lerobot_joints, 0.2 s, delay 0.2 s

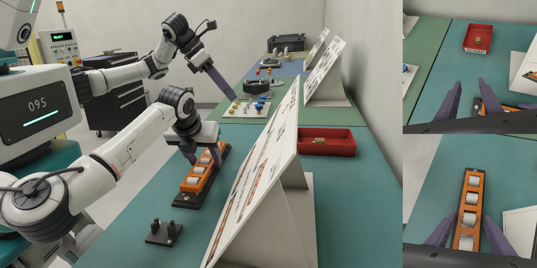R joints 74 0 -67 76 -101 76 -19, 476 184 37, 2 56 -83, 100 -3 0, 64. L joints 91 64 -62 113 -110 101 59, 522 359 182, 54 17 -82, 31 -95 0, 40. Torso joints 273. Base. Camera 695 -479 402, -30 88 -37, 95 28 -10
{"right_j1.pos": 73.9, "right_j2.pos": -0.2, "right_j3.pos": -66.5, "right_j4.pos": 75.5, "right_j5.pos": -101.4, "right_j6.pos": 75.6, "right_j7.pos": -18.9, "right_grip.pos": 50, "left_j1.pos": 90.6, "left_j2.pos": 64.0, "left_j3.pos": -61.6, "left_j4.pos": 112.8, "left_j5.pos": -110.4, "left_j6.pos": 100.7, "left_j7.pos": 58.9, "left_grip.pos": 32, "t1.pos": 272.9, "forward.pos": 0.0, "left.pos": 0.0, "turn_left.pos": 0.0}

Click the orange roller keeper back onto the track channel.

{"right_j1.pos": 78.8, "right_j2.pos": 0.9, "right_j3.pos": -63.6, "right_j4.pos": 78.9, "right_j5.pos": -98.0, "right_j6.pos": 80.3, "right_j7.pos": -15.0, "right_grip.pos": 50, "left_j1.pos": 90.6, "left_j2.pos": 63.9, "left_j3.pos": -61.6, "left_j4.pos": 112.8, "left_j5.pos": -110.5, "left_j6.pos": 100.8, "left_j7.pos": 58.9, "left_grip.pos": 32, "t1.pos": 272.8, "forward.pos": -0.1, "left.pos": 0.0, "turn_left.pos": 0.0}
